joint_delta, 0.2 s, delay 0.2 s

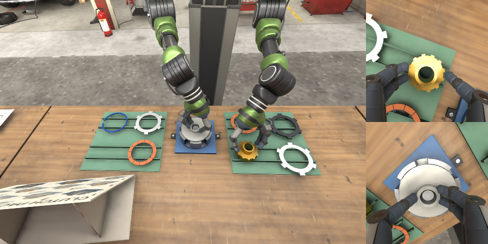R joints -24 7 84 28 -62 132, 498 11 68, -1 -1 -100, -42 -91 2, 33, tips 0 -24 144, 12 25 146, -12 26 146. L joints 2 -4 91 35 -57 94, 539 205 57, 33 16 -93, 42 -91 0, 63, tips 0 41 145, 12 -40 146, -12 -40 146. Torso joints 818. Base. Camera 885 67 588, -60 -16 -78, -21 98 -4

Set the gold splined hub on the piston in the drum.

R500506450512539474485t500519494i500485496m500483495 L500500495502504497501t500500500i500500500m500500500 B500500500
